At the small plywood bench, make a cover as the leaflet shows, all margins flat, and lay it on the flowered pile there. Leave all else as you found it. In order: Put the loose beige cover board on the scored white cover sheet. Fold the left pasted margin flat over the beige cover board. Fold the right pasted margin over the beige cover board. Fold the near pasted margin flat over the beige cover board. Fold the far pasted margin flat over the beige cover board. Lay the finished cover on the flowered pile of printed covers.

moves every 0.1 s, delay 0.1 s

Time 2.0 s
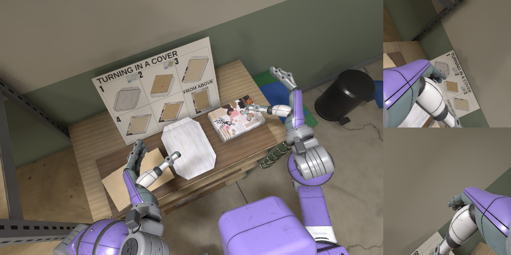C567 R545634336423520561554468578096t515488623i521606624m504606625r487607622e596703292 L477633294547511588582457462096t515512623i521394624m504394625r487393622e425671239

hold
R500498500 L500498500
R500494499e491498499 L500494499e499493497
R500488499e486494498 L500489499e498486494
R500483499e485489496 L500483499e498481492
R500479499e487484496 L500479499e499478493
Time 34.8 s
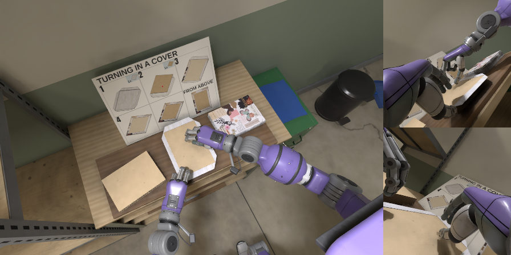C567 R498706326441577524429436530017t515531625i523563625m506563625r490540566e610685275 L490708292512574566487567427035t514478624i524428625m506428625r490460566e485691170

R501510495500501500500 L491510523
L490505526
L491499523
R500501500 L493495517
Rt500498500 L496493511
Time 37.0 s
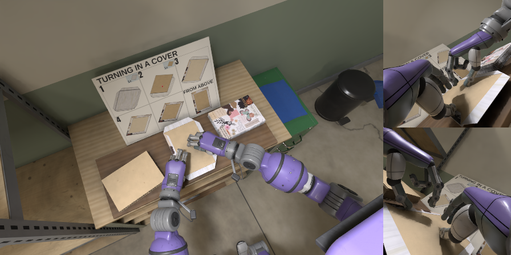C567 R500709323441577526430436531016t515532624i523563625m506563625r490540566e611688270 L489708308509576564490564424032t515475624i524428625m506428625r490460566e490696187

R509489491500501500500 Lt500504501
R521490485500503500500t500498499i500504500m500504500 Lt501499500
R534491479500507500500t500500499i500505500m500505500
R542494477501510500500t500501499i500503500m500503500 L501500502t500495499i500503500m500502500
R542502477500510500500t500496499i500506500m500506500 L503500507500502500500t500494499i500502500
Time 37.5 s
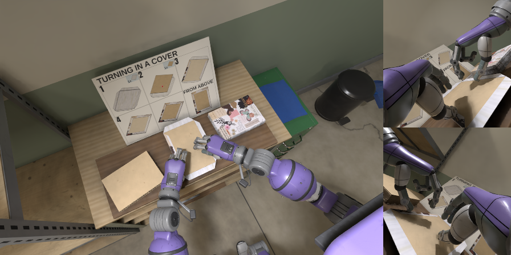C567 R508704317442577528431436534025t515526625i523566625m506566625r490540566e617692260 L489705308509577564490564424036t515480625i524428625m506428625r490460566e490696187

R534509480500508500500 L507500515500505500500t500499500i500500501m500500501
R520515485t500496500 L509501524500508500500t500497500i500504500m500504500e487495525
R507517494 L509503526500509500500t500497500i500505500m500505500e486493527
R495515509 L506507518500506500500i500506500m500505500
R489512519 L503509510500503500500t500497500i500505500m500505500
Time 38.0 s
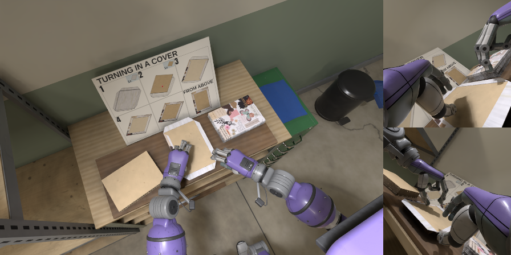C567 R522708308446576535436436541035t515522624i523571625m506572625r490540566e626695242 L493706317515576563482564426027t515474624i524433625m506433625r490460566e486694196

R486506523 L501509504t500497500
R488499521 L500506501
R491495516 Li500502500
R494493510 Lt500497499i499504499m500503499r500500499
R495492505 Lt500493498i499506498m500506498r500500497
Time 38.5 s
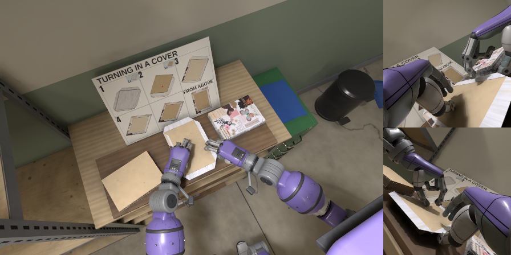C567 R517711318446577535436436541035t515521625i523572625m506572625r490540566e620694252 L493709319516576562480564426015t515468623i524438625m506438625r490460566e484693199

R495491502
R496491500 Lt500504502i501496501m500497501r500500502
R497492498 Lr500500503
R496495497 L500500500
R494498497
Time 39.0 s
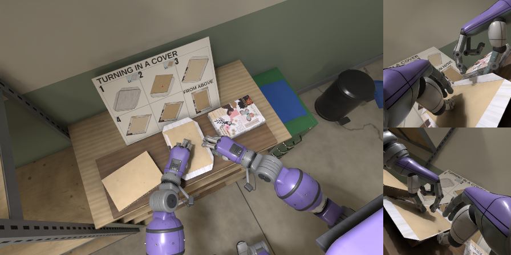C567 R514706319446577535436436541035t515521625i523572625m506572625r490540566e618695253 L493709319517576562480564426012t515466623i524439625m506439625r490460566e484693199

R493501497 Lt499504501
R494503497 L500502500
R496506498 Lt499505501
R498505498 Lt499506501
R501498498t501500500
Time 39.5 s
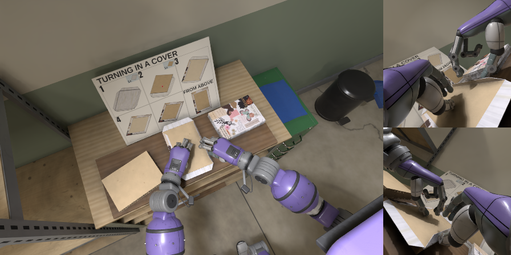C567 R512707318446577535436436541035t514522624i523572625m506572625r490540566e615696252 L493709319517576562480565426013t515466624i524437625m506437625r490460566e484693199

R507493492t502499500 Lt500507502
R520494478
R526502468500502501500t500499500i500501500m500501500 Lt499508502
R521514470502507502500t500499500 Lt499509502
R507520478502509503500
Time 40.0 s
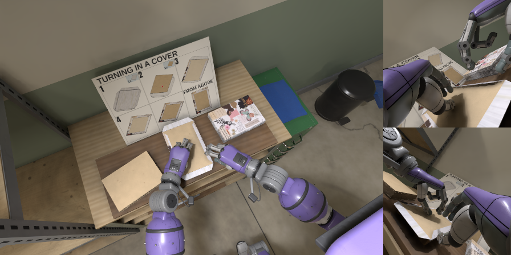C567 R518706310446576535436436542035t515522624i523572625m506572625r490540566e621696243 L493709319517576562480565426014t515466624i524437625m506437625r490460566e484693199

R486516488 Lt500509502
R475509495 Lt499510502
R478499500 Lt499510502
R487494501 Lt499510502
R494490502 Lt499511502
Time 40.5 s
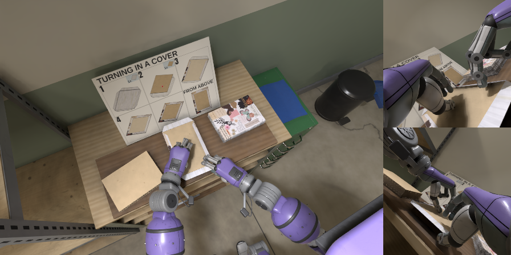C567 R513711304447574541441433546036t515521624i524572625m506573625r490540566e612699229 L493709319517576563481565426015t515467624i524437625m506437625r490460566e484693199

R497488504
R498488505e493501502
R497489506e492501502 Lt499512501
R496492507e494501506
R496496508e496500509
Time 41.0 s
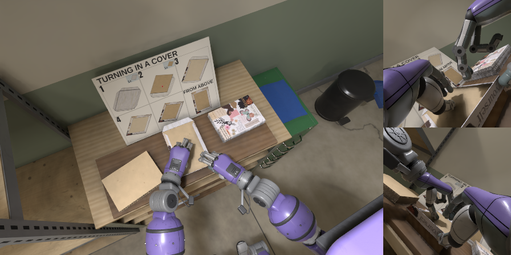C567 R511706306447574541441433546037t515521624i524572625m506573625r490540566e608699230 L493709319517576563481565426015t515467624i524437625m506437625r490460566e484693199

R496500508 Lt499512502
R497504507
R498508505
R499509503
hold
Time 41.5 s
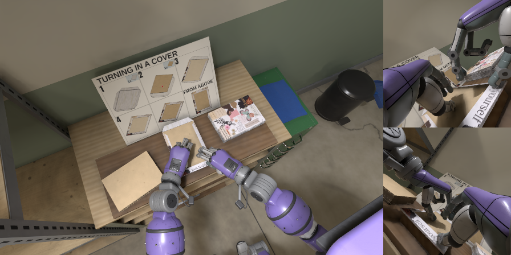C567 R510706309447574541441433546037t515521624i524572625m506573625r490540566e607699234 L493709319517576563481565426016t515468624i524437625m506437625r490460566e484693199

Lt499512502
Rt499497500
Rt499497501
R499500501t499496501
R499494502
R498490503t499496500e500500506
Rt500499500e508498514
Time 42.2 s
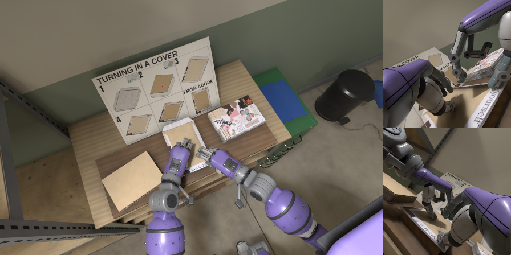C567 R509706310447575541441433546037t515521625i524572625m506573625r490540566e607699235 L493709319517576563481565426016t515469624i524437625m506437625r490460566e484693199

Rt500501500e515497521
Re518495524 Lt498513502
Re518494525
R500499500e516492525
R500500501500500500500e515491526
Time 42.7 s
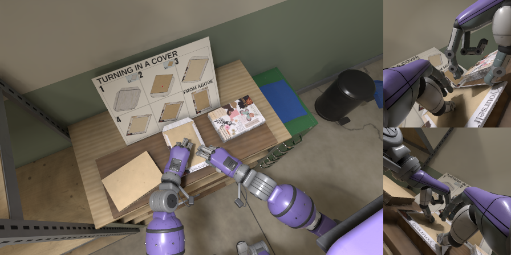C567 R509704310447574541441433546037t515521625i524572625m506573625r490540566e613698245 L493709319517576563481565426016t515469624i524437625m506437625r490460566e484693199

Re514490527
R501500506500503500500t500501500m500499500e507492521
R502500519499510499500e492499507
R501502524499514499500e480506493
R499505517499513499500 Lt499512502
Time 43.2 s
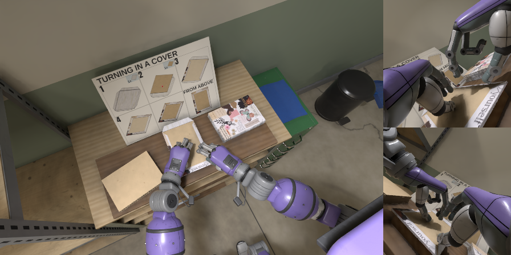C567 R510704314450575544444434550036t515521625i523572625m506572625r490540566e617694255 L493709319517576563481565426017t515469624i524437625m506437625r490460566e484693199

R498508508500509499500
R498508503
R499507501500501500500
hold
R500500500 L500502499
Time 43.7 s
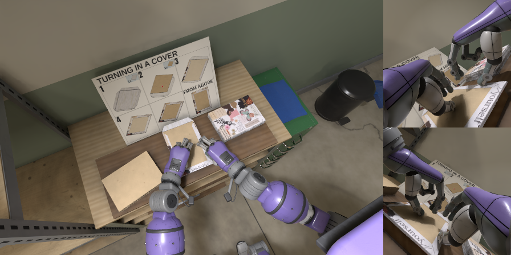C567 R510707319457575550451434557034t515524624i523572625m506572625r490540566e610697250 L493709319517576563481565426016t515469624i524437625m506437625r490460566e484693199

R499494500t500496500 L499497499
R499492500 L499493502498499500500t499514502i500498500m500498500
R500494500t500498500 L497493507495498501500
Rt500501500 L495493512491496502500t500510500i500495500m500495500
R500500500t500501500 L491492516487493503500i500495500m500495500
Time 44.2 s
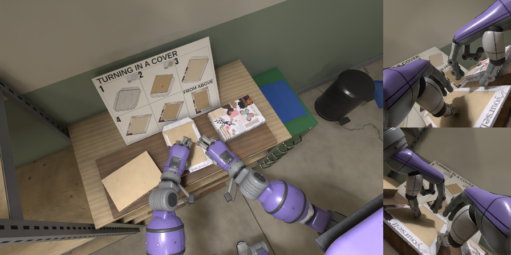C567 R509705319457576550451434557037t515521624i523572625m506572625r490540566e610697251 L493706320516578560481562424029t514480626i524436625m506436625r490460566e485693201

L489492515485491502500t501496499i500497500
L489494511484489500500t501497499i500493500m500493500e504494527
L489496506485488499500t501495499i500496500m500496500e497492522
L488496505485488499500t500503499i500491500m500492500e490489521
L487497504484489499500t500501499i500497500m500497500e488486522
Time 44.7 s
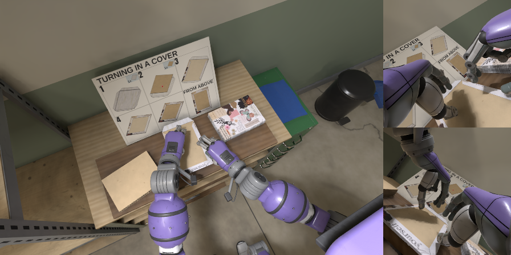C567 R509705319457575550451434557036t515521624i523572625m506572625r490540566e610697251 L487704326506592539495540408038t515481625i524428626m507428625r490460566e488691215

L487497504484489499500t500506500i500493500m500493500e490485524
R497500501500499500500t500501500 L488497504485489499500t500502500i500498500m500498500e492484525
R493501503500497500500t500506499i500498500m500498500r500500499 L488498505485488499500t500508500i500493500m500493500e493483526
R486500507499494499500t500501500i500499500m500499500r500500501 L487498505485489500500t500503500i500497500m500497500e493481526
R478501510499490499500t500504500i500495500m500496500r500500501 L488499504484489499500t500508500i500493500m500492500e490477526
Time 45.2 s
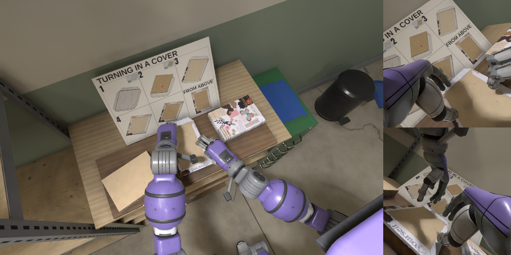C567 R508705319456575549450434556034t515523624i523572625m506571625r490540566e610696252 L480702327503599513515513402050t515485625i524421626m507421625r490460566e483683227

R477503511499490499500t500503500m500496500 L486502504484489499500t500502500i500498500m500498500e489475524
R485508508499493499500i500495500m500496500 L482507504485489498500t500507500i500493500m500493500e492476523
R492510504t500503500i500495500m500496500r500500499 L481510503488490497500t500503500i500497500m500497500e495479519
R497508502t500503500i500495500m500496500 L485511502491493498500t500508500i500492500m500492500e498485514
R499506501 L489514501493496498500t500512500i500489500m500489500
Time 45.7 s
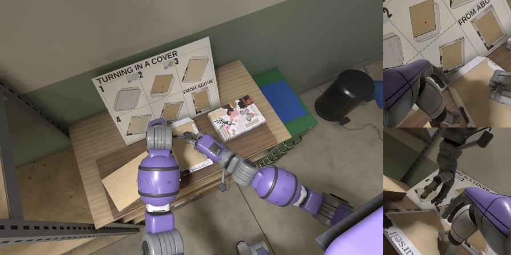C567 R499708323452577542442436550023t515528624i524566625m506566625r490540567e606692264 L472705328506599486535485407066t515494625i524412626m507412625r490460566e479671239

R500504500t500502500 L495519500494498498500t500512500m500489500
Rt500506499i500496499m500496499r500500498 L501518500495500498500i500493500
Rt501512497i499493498m500493498r500500497 L507512502497500499500
Rr500500497 L514506506
Rt499495502i500503501m500503501r500500502 L524501511500500500500
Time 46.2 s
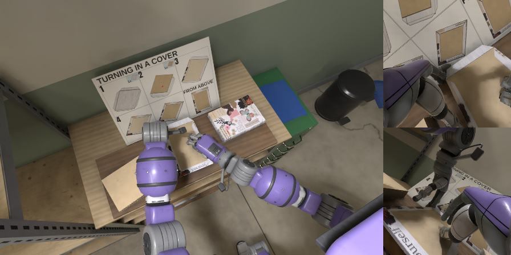C567 R499709324452577542442436550008t516536623i523559624m506560624r490540564e606692263 L471713328510597476537474411092t515507625i524400626m507400625r490460566e481668244

Rt499490503m500505502 L526499512
L519497509
L509495505502500501500
R500501500500499500500 L504491502503500501500
Rt500497501 L502490499503500501500
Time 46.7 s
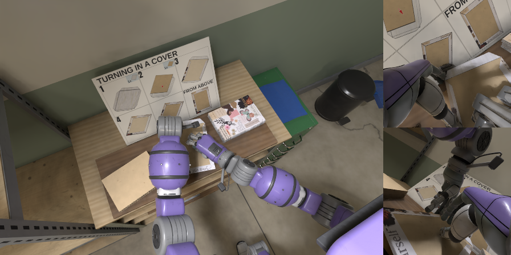C567 R499709324451577542442436550014t515533624i523562625m506562625r490540566e606692263 L480712333510597477538475411092t515507625i524399626m507400625r490460566e486667248

Rt500496501 L502489496502500501500i500501499
L503491494502500501500
Rt500495501 L503492492
L503496491
Rt500494501 L504500491i500501500
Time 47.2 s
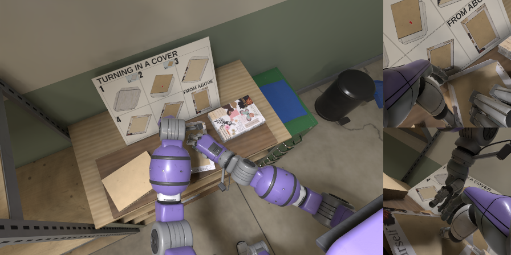C567 R499709324451577541441436549014t515533624i523562625m506562625r490540566e606692264 L482707331508598481538480410092t515507625i524400625m507400625r490460566e485670244

L503504493500500500500i500500501
L503507495
Rt500494501 L502508497i500501501
L501505499
Rt501493501
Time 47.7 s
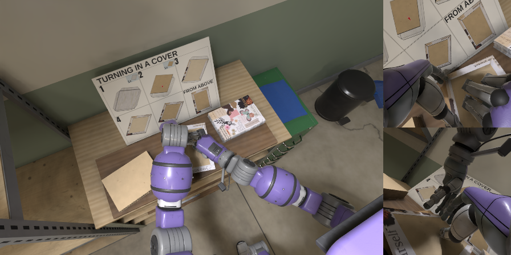C567 R499709324451577541441436549014t515533624i523562625m506562625r490540566e606692264 L483708328508598482538480410092t515507625i523400625m507400625r490460566e484673241

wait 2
R500496500t500493502 L500496500
R500491499 L499491500500501500500
R504490494500501500500 L498488498503502501500e491499496
R510492488t500502500 L497490494506502502500e487504487
R518493480500501500500t500505499 L495490486510503504500e484513474
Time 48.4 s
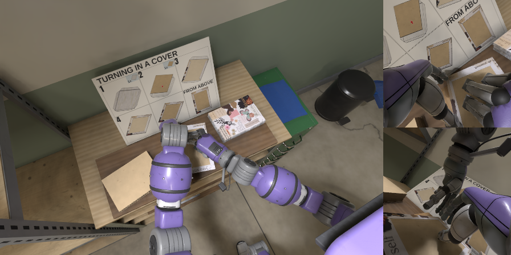C567 R499706323451577541442436550022t515526626i523562625m506562625r490540566e607692264 L483705327507598483537482409092t515507625i523400626m507400625r490460566e483673241

R523491475501501501500i500501500m500501500 L493490479514504505500e483518462
R525494475503497504500 L491491474516505505500e483520454
R525497478505493508500t500500499i500502500m500501500 L489492472517505504500
R525502480506491511500m500501500 L489495472516504504500
R525503481508490512500t500499500m500501500 L489494471516504505500
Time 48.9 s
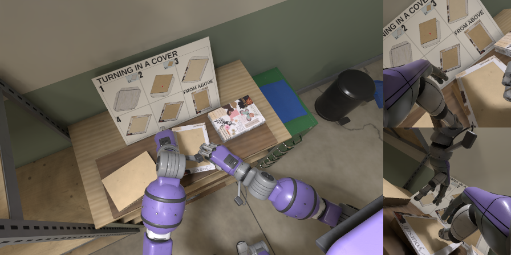C567 R511703311445572542444431545018t515530625i523563625m506563625r490540566e621693254 L478700317499600509531509405092t515507625i523400626m507400625r490460566e474681221

R525503481508489511500m500501500 L489494471517504505500
R524504481508489511500t500499500i500501500m500501500 L488494471517505505500
R519509485507491512500 L489495472516505504500
R515515489507493513500 L489495473516504504500
R509520494506496512500 L491496479513503503500
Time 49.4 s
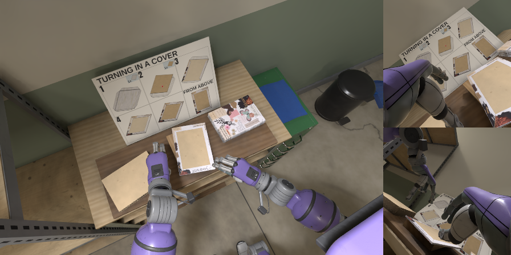C567 R523704301425553539454415525021t515529624i523565625m506565625r490540566e632693238 L472697303492592539521540411092t515507625i523400626m507400625r490460566e468685192

R505523497505498511500 L493498485509502503500
R501519499504500508500 L496500492505501502500
R500513500503500506500
R500507500
hold
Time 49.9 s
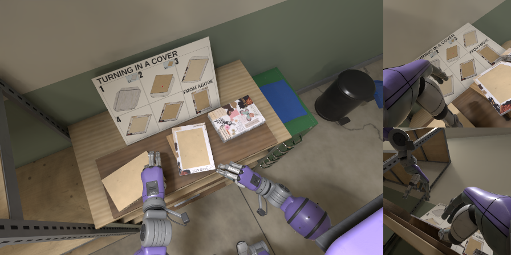C567 R525712299415535540469406515021t515529624i523565625m506565625r490540566e623697229 L469695297490584553516554417092t515507625i523400626m507400625r490460566e468684179

hold
hold
R494500503
R488500506
R483500508
R482500508
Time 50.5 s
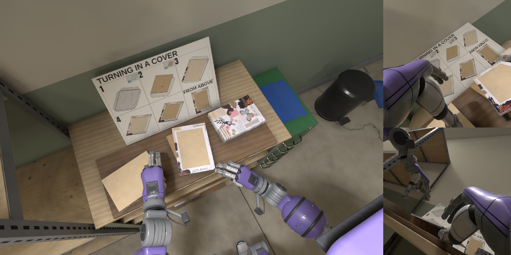C567 R523713300415534540469406515021t515529624i523565625m506565625r490540566e620698231 L470695297490585552516553417092t515507625i523400626m507400625r490460566e468684179

R484499507
R489500505t500502500i500497500m500497500
R495501502t500504500i500495500m500495500
R497501502t500504500m500495500
R498501501t500504500i500495500m500495500
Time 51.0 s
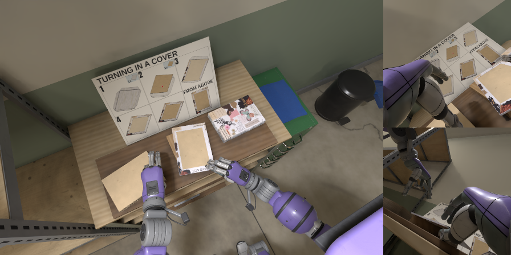C567 R516713303415534540469406515017t515530624i523563625m506562625r490540566e615699234 L469695297490585552516553417092t515507625i523400626m507400625r490460566e468684179

R498501501t500504500i500495500m500495500
Ri500495500m500495500
Rt500504500i500494500m500494500
Rt500504500i500494500m500494500
Rt500502500
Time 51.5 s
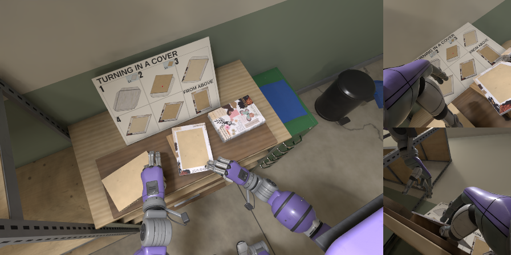C567 R515714304415534540469406515004t515536624i523555626m507554626r490540566e614699235 L469695297490585552516553417092t515507625i523400626m507400625r490460566e468684179

Rt501511496i499495497m499495497r500500499
Rt502524490i497490494m499490493r500500497e505499505
Rt504532484i496486492m498486490e511497513
Rt504529485r500500497e515495518
Rt503529486i497485493m497485491r500500497e514495519
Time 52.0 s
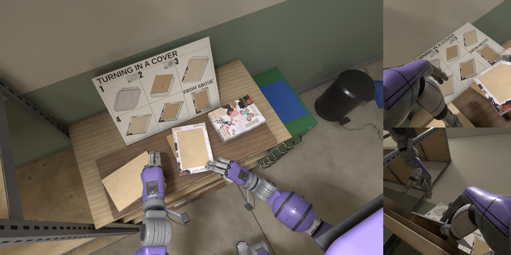C567 R515713304415534540470406515000t515538624i523553625m508553625r490540564e616698237 L469695297490585552516553417092t515507625i523400626m507400625r490460566e468684179

Re513494520
Rr500500497e513493521
Re511493520
Ri497486494m497484491r500501497e510493520
Re509492522
